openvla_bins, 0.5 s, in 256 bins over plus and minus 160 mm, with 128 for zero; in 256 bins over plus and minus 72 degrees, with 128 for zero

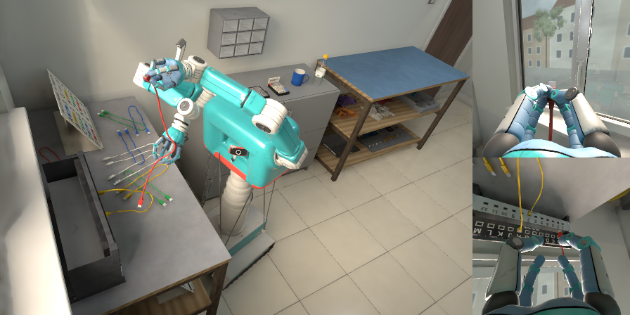R -279 6 1283, -47 88 -2, 41 19 -89, 36, tips 0 -25 123, 25 0 123, 0 24 123, -24 0 124. L -233 -225 931, -46 29 -84, -38 -92 -10, 3, tips 0 1 120, 6 0 123, 0 -15 122, -16 0 122. Base. Camera 1164, 14 -74 -66

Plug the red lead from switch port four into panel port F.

128 128 128 128 128 128 72 128 128 128 128 128 128 128 128 128 128 128 128 128 128 128 128 128 128 0 128 128 128 128 128 128 128 128 128 128 128 128 128 128 128
